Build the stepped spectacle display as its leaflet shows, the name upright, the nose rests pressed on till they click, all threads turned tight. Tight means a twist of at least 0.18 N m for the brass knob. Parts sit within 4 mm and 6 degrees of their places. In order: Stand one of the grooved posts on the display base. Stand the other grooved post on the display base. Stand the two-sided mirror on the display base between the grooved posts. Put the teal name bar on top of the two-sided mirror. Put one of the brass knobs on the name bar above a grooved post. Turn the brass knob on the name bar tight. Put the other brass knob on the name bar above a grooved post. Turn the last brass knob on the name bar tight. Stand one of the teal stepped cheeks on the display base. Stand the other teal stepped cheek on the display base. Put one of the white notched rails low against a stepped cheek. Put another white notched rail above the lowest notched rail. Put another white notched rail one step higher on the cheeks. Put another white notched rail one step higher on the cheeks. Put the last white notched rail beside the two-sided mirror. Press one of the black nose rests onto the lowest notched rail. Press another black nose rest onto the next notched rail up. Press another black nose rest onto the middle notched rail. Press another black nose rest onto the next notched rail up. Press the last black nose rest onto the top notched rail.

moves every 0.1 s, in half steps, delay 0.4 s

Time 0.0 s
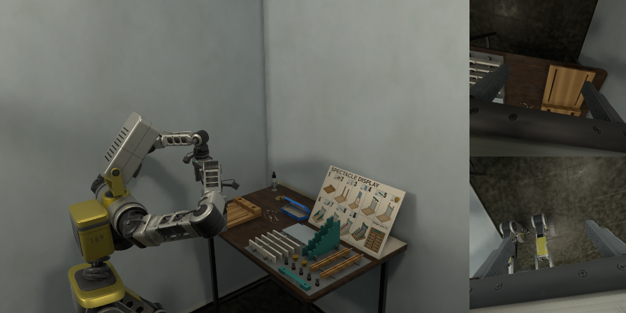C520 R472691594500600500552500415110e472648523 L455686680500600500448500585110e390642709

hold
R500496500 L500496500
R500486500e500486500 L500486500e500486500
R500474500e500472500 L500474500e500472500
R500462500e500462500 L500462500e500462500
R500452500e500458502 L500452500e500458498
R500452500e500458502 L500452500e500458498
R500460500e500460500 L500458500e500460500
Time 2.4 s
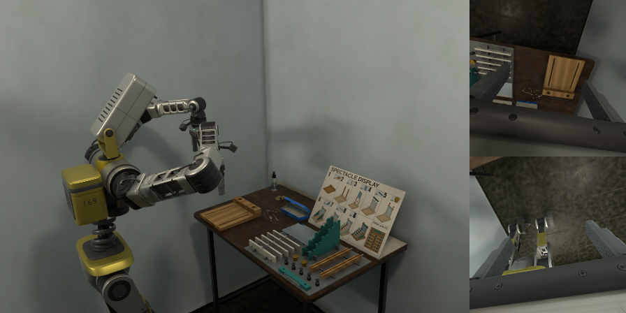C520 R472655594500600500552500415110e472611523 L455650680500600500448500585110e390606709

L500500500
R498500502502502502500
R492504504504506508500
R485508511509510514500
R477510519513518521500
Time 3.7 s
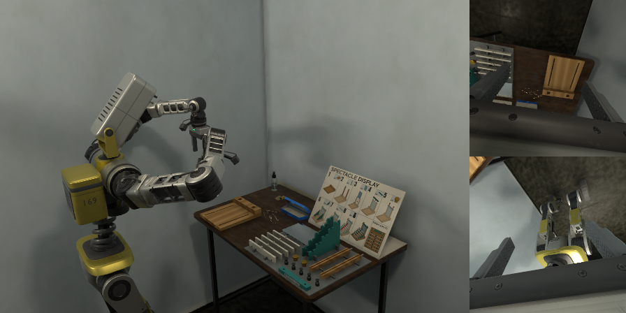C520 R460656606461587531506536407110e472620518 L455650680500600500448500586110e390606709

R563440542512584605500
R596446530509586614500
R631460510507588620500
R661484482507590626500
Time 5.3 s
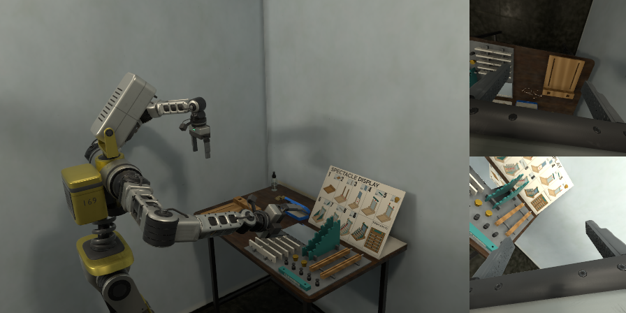C520 R539683555576546547562426472110e441633490 L455650680500600500448500586110e390606709

R423558414513558551500
R424546430511554545500
R429534444510546539500
R435524456508538534500
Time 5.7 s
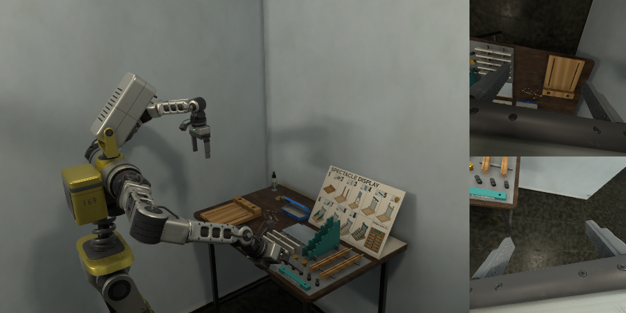C520 R526706523557581513557473423110e436629488 L455650680500600500448500586110e390606709

R444518467506532530500
R457512477505526524500
R469508486503520516500
R479504491503512510500
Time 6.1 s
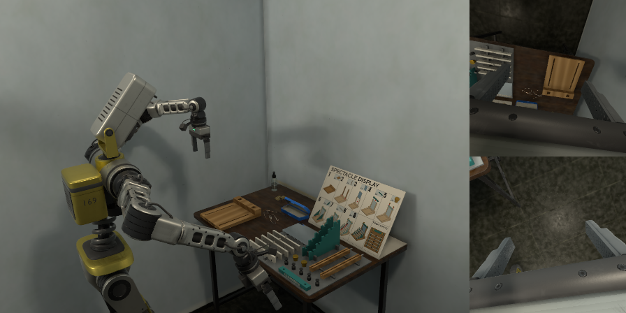C520 R511713511535594504533492406110e432626487 L455650680500600500448500586110e390606709

hold
hold
hold
hold
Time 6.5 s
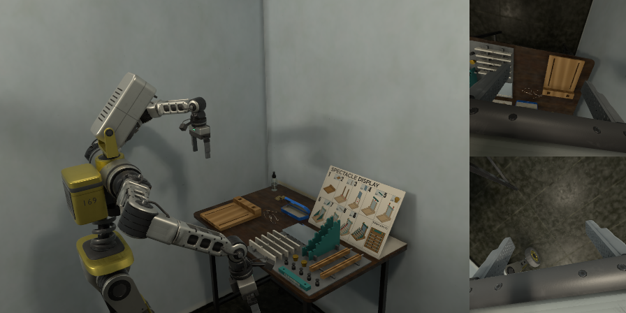C520 R502716506521598503516500401110e431625487 L455650680500600500448500586110e390606709

R500500500
L506502494498502500500
L517510483492508500500
L530520466486514501500
L543530447480520499500e547540485
L552538429472526500500e555556481
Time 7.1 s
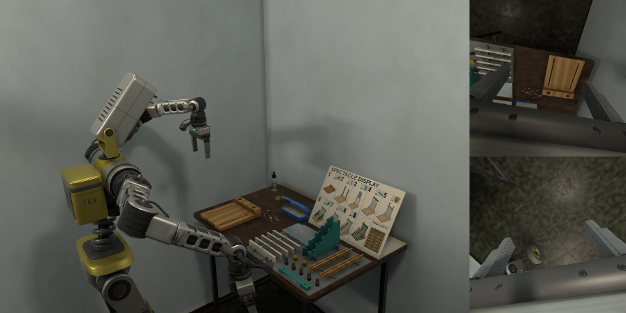C520 R501716506520598503515500401110e431625487 L455650680500600500448500586110e391606709

L555546415466530500500e562568472
L556552402460530498500e560580466
L554556393454530497500e558586459
L548556389450526497500e549592453
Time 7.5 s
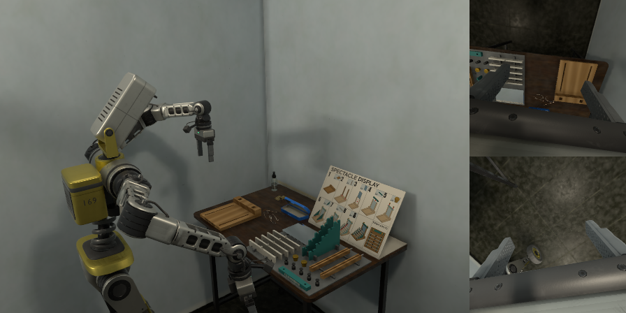C520 R501716506520598503515500401110e431625487 L463655670499599487460511591110e400614706

L540554391448522495500e543592449
L532550398450518497500e531588446
L524544406454512497500e525580446
L517538421460508498500e515568451
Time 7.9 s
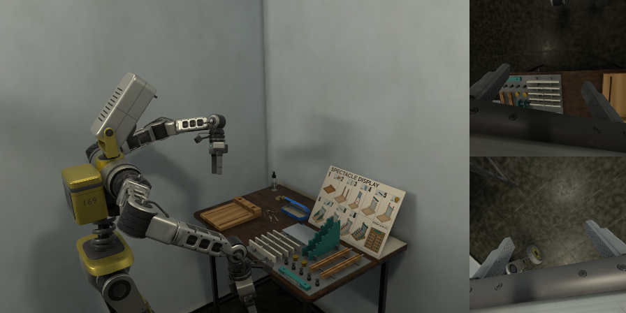C520 R501716506520598503515500401110e431625487 L476669645492588452483546587110e414633696

L512530437468504498500e510554459
L507520455476502499500
L503512476486500499500
L502504492
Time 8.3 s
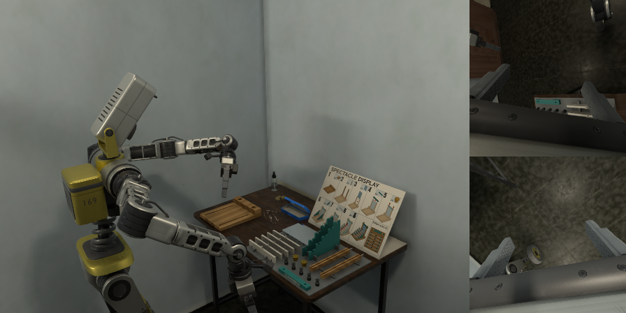C520 R501716506520598503515500401110e431625487 L481679624486566426492574567110e419650684

hold
hold
L500500500
B501500500
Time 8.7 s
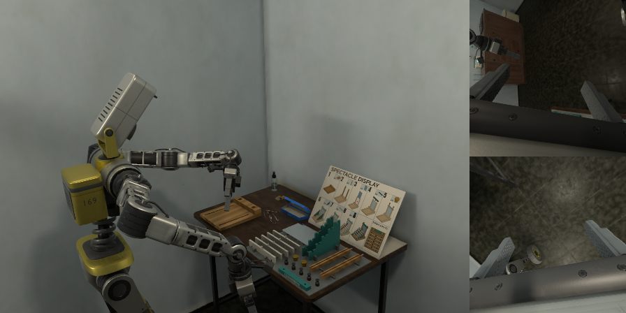C520 R501716506520598503515500401110e431625487 L482682617486556419493581558110e420656680

B509500504
B522500510
B537501517
B548501522
R502500504 B554501524
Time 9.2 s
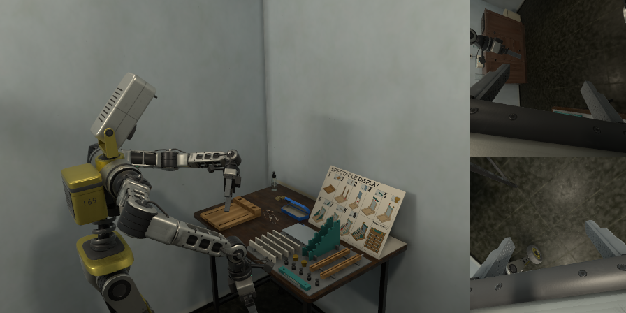C520 R502716506520598503515500401110e433625488 L482682618486557419493581558110e421656681

B554501524
B548501521
B538501517
B523500511
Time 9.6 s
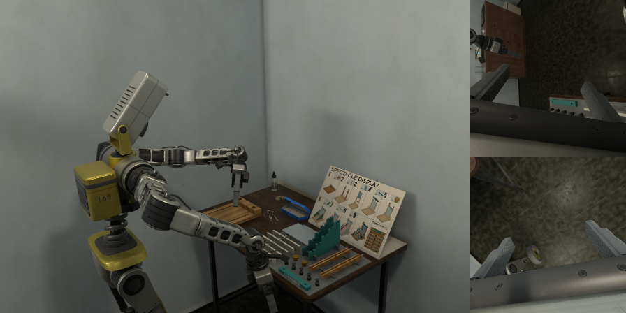C520 R525716526520598505521500402110e456625503 L498682636492557418489581557110e432656694

B509500506
B507500511
L498498498500500500500 B517501526
B531501543
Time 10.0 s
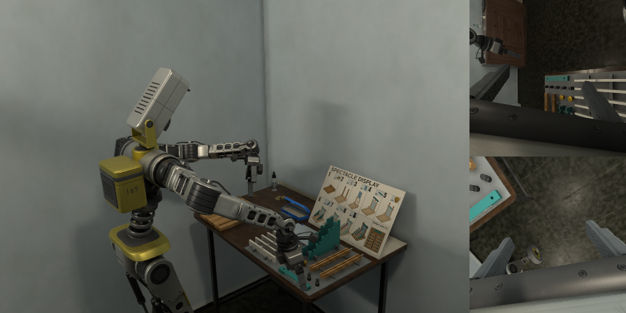C520 R543716544519598505526500404110e476625517 L510682652496556418486581556110e441656707

R504502508 B541502556
R502502506 L500502504 B545502563
R500500502 B545502563
B541502557
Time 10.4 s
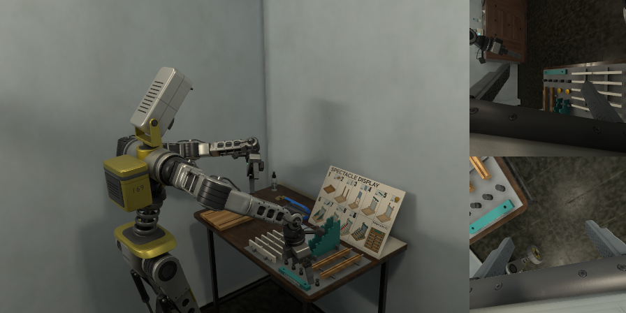C520 R551716555519598507532500405110e489625527 L512681661501557418483581556110e440656714

B534502547
B523501533
R498498496 B510500515
R498498492 L500498494
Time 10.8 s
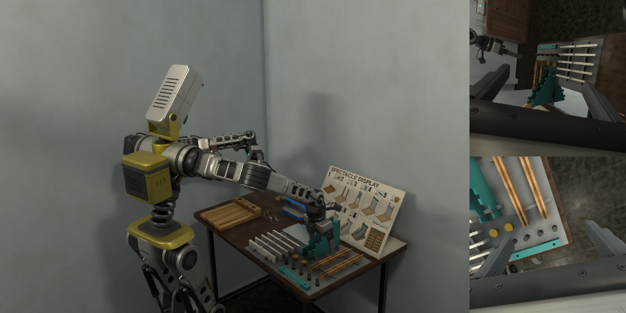C520 R575716599517598510549500413110e519625559 L517682696516556419473581551110e436656733

hold
hold
hold
hold
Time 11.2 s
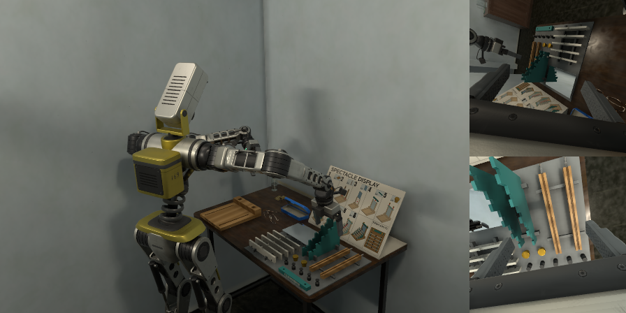C520 R583716619516598511556500417110e527625570 L517682711523556420469582549110e434656739

hold
R500522500500500500460 L498500496500500500460
R500546498500500500460 L496500494500500500460
R498566498500500500460 L496500496500500500460
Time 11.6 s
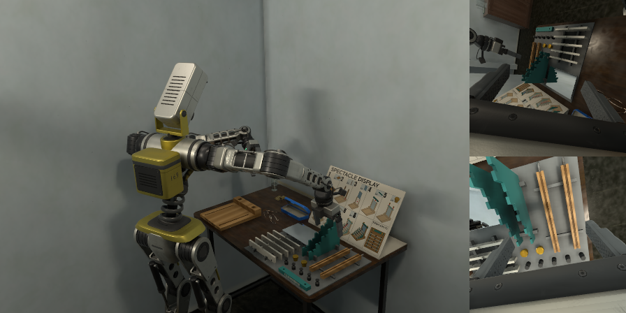C520 R582716617516598511556500417110e527625570 L517682710522556421469581549110e434656739

R498578498500500500471 L498500500500500500478
R498580498
R500574498
R500558498
